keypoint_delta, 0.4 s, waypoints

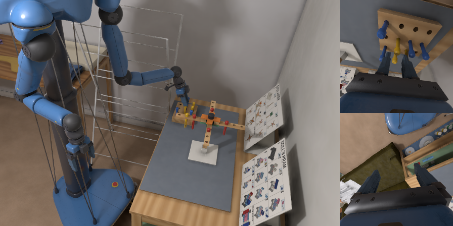R -326 1032 893, 11 99 -8, 58 0 81, 94. L 180 1090 1473, 37 93 -8, 23 0 97, 33. Base. Camera 2004, 4 63 78, 100 -7 0

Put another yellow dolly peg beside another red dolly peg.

R500500500 L502518500499501500498501500 B500500500
